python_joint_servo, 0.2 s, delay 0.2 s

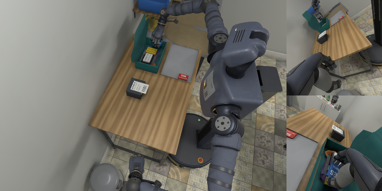R joints 78 88 -105 76 141 -67 -97, 385 -522 129, -6 8 -99, 41 91 5, 44, tips 16 16 125, 21 75 125, 4 75 125, -12 73 122, -28 72 109. L joints 49 79 -60 95 119 -72 -83, 427 383 165, 1 0 -100, -3 100 0, 38, tips 15 -20 125, 21 -73 125, 4 -73 126, -13 -73 121, -28 -76 109. Torso joints 782. Base. Camera 386 500 1217, 6 -46 -89, -99 -11 -1
right.servo_j([1.369, 1.535, -1.840, 1.324, 2.459, -1.177, -1.689])
right.gripper.move(0.044)
right.move_thumb(0.016, 0.016, 0.125)
right.move_index(0.021, 0.075, 0.125)
right.move_middle(0.004, 0.075, 0.125)
right.move_ring(-0.012, 0.073, 0.122)
right.move_little(-0.028, 0.072, 0.109)
left.servo_j([0.850, 1.377, -1.046, 1.654, 2.076, -1.255, -1.451])
left.gripper.move(0.038)
left.move_thumb(0.015, -0.020, 0.125)
left.move_index(0.021, -0.073, 0.125)
left.move_middle(0.004, -0.073, 0.126)
left.move_ring(-0.013, -0.073, 0.121)
left.move_little(-0.028, -0.076, 0.109)
torso.move(0.782)
base.move(0.000, 0.000, 0.000)

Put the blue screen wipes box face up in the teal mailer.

right.servo_j([1.256, 1.293, -1.834, 1.000, 2.559, -1.316, -1.933])
right.gripper.move(0.029)
right.move_thumb(0.015, 0.026, 0.123)
right.move_index(0.021, 0.070, 0.124)
right.move_middle(0.004, 0.072, 0.125)
right.move_ring(-0.012, 0.072, 0.121)
left.servo_j([0.851, 1.376, -1.046, 1.655, 2.075, -1.256, -1.449])
left.move_index(0.021, -0.074, 0.126)
left.move_little(-0.027, -0.076, 0.109)
